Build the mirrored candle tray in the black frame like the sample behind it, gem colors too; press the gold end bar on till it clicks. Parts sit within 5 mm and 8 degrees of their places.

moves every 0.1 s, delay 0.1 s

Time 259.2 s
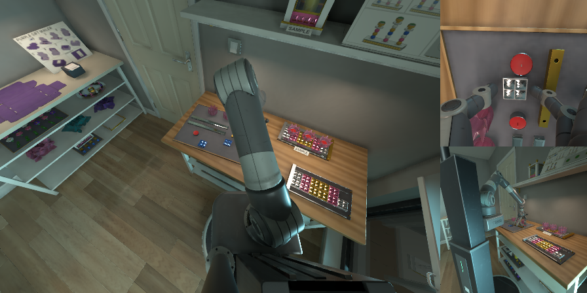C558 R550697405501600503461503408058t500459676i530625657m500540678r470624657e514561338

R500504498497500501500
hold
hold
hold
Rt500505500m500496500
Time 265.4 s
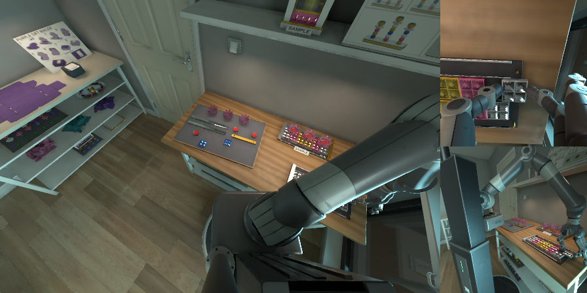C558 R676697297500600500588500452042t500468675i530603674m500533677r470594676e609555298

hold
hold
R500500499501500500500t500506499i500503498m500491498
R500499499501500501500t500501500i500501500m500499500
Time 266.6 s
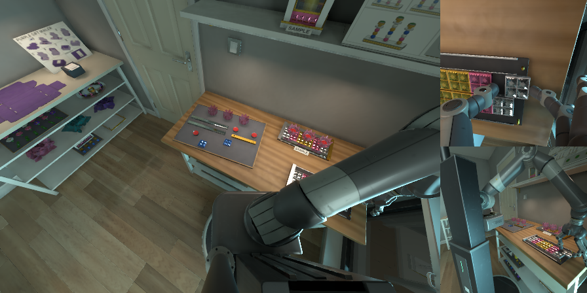C558 R672695297489599506587513453055t500460676i530618663m500539678r470614665e612555293

R487500507t500499500r500510492
R491500505i500503497r500506495
R495500503i500501499
R498500501i500502498
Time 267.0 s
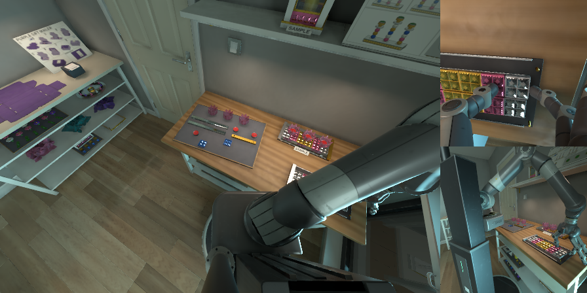C558 R667695300489599506587513453056t500459676i530622660m500539678r470623658e609553295

Ri500504496r500501499
hold
R500499500
R500492500i500504496
R499484500
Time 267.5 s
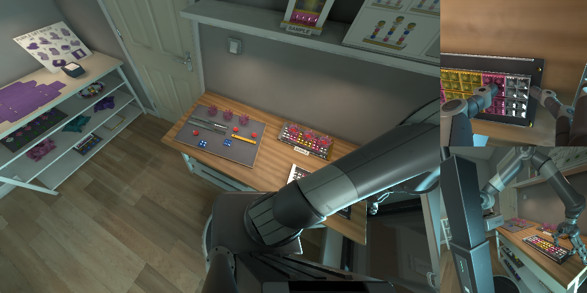C558 R667695300488599506587513453056t500459676i530622660m500539678r470624657e609552294

R495482503498500496500
R492486505496500493500
R492491506496500493500
R493495505497500494500
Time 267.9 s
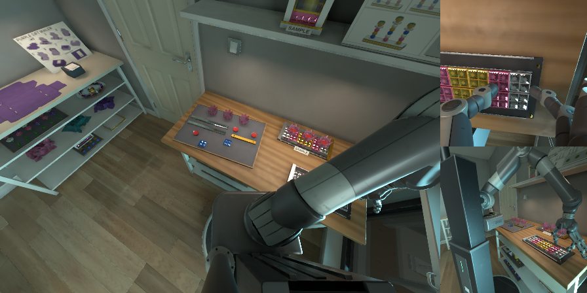C558 R665688301495600503588505453056t500459676i530622660m500539678r470624657e601546297

R496498502498500496500
hold
hold
hold
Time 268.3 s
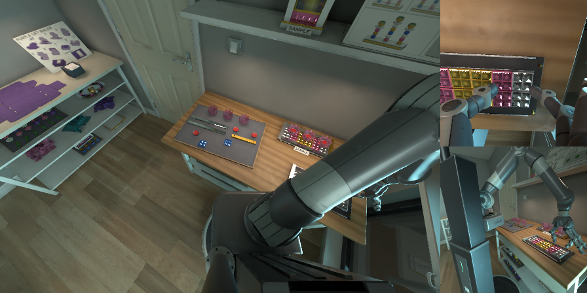C558 R664687302500600500588500453056t500459676i530622660m500539678r470624657e598545298

hold
Rt500499500
Rt500492503m500507503
Rt500475505m500524504
Rt500460503m500540502
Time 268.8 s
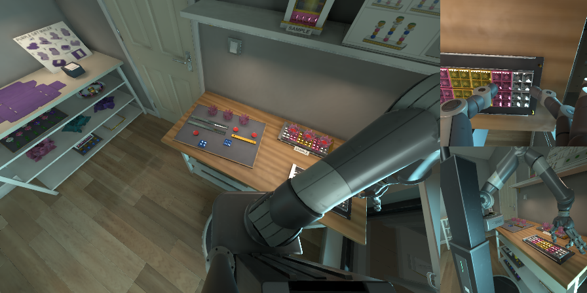C558 R664687302500600500588500453065t500455677i530622660m500543680r470624657e598545298

Rt500457498m500542498
Rm500528496
Rt500483495
hold
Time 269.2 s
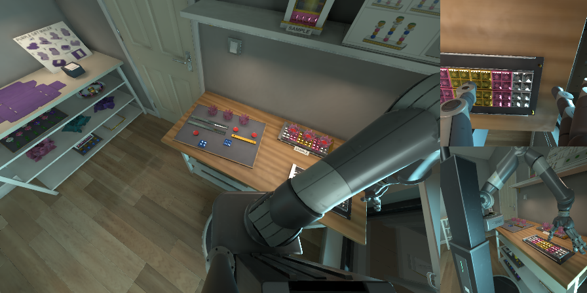C558 R664687302500600500588500453152t500411678i530622660m500588679r470624657e598545298

hold
R492500504499499500500t500503499i500503497m500497499
R482500509t500511500m500489500
R472500515500499500500t500511500m500489500
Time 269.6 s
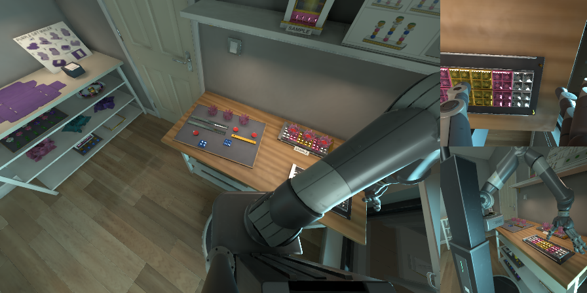C558 R661688303500600500588500453152t500411676i530621660m500587679r470624657e595543299

R465500518500499500500t500510499m500489499
R459500520500498500500t500508499m500490499
R454500523500498500500t500507499m500489499
R452500524t500506500m500488500
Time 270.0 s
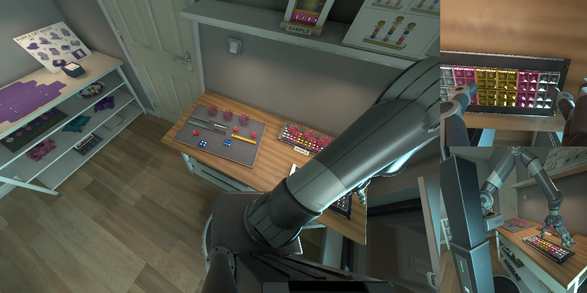C558 R645688311501600500589499455125t500423676i530621660m500572678r470624657e585538302

R453500524500498500500t500507500m500487500
R453500523t500507500m500487500
R453500523499498500500t500508500m500487500
R453500524t500509500m500487499e475493505
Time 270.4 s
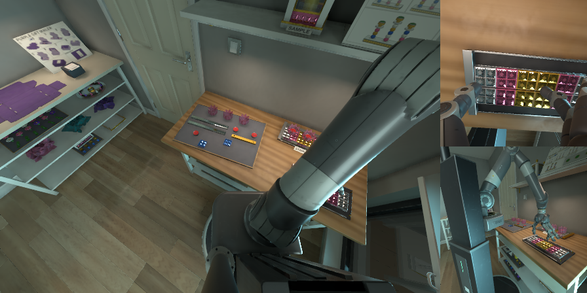C558 R624688322501600499590499457102t500431676i530621660m500556678r470624657e572534305

R453500524500498500500t500509500m500488493
R453501523t500510500m500488488
R452501524500498501500t500510500m500487485
R453500524500498501500t500510500m500491489
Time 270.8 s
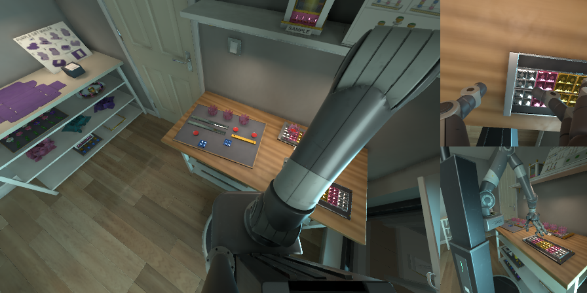C558 R602688333502600499591498459075t500441676i530621660m500539668r470624657e561532307

R454500524500498500500t500510499m500497494
R453500523500498500500t500511492m500498498
R453500523500498500500t500512487
R453500524500498500500t500512484m500499500
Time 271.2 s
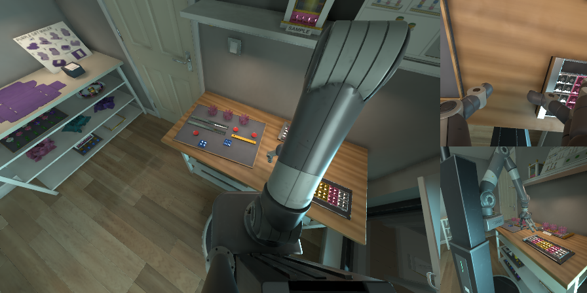C558 R581688343503600498593497462055t500454672i530621660m500532660r470624657e548531310

R453500524t500510491m500499500
R453500524500498501500t500502502i500502498m500495499r500498503
R453500523t500498502i500504496m500499500r500501500
R453500523500498500500t500500497i500504496m500501500
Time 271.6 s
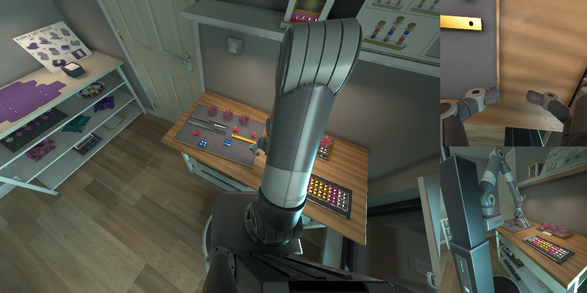C558 R560688353503600498593497465042t500464662i530620661m500529660r470624657e535533312

R453500524t500502495
R453500524501498500500t500499499m500499500r500499501
R453500523501498500500t500501501i500502498m500494498r500496503
R453500523500498501500t500499500i500505496m500499500r500499500
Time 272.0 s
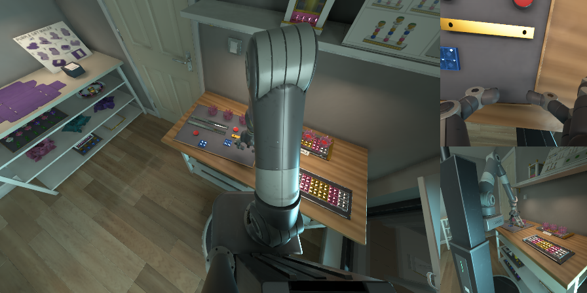C558 R539688364504600498594496467043t500464659i530620661m500530660r470625657e522536314

R453501523500498501500t500504497i500503498m500496499r500497502
R454501524500498500500t500502498i500505496m500504501r500503498
R454500524500498500500i500503497
R453500524500498500500
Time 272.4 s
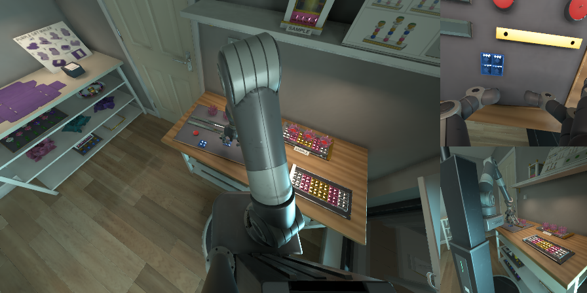C558 R517688374504600498595495470039t500466658i530623658m500529659r470624657e511541316

R453500523500498500500i500502498
R453500523501498500500i500504496
R453500524501498501500
R454500524500498501500e483518509
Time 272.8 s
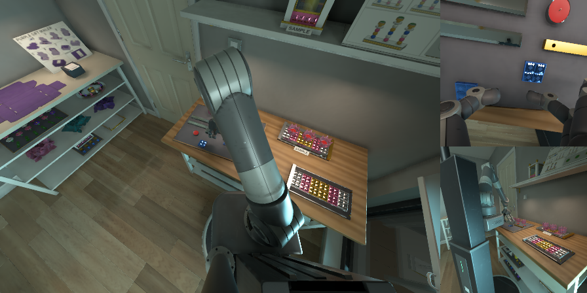C558 R496688385505600498596495473042t500466658i530622660m500531660r470625657e500549319

R454500524500498500500e483520509
R454500523
R453501522501498500500
R459502521
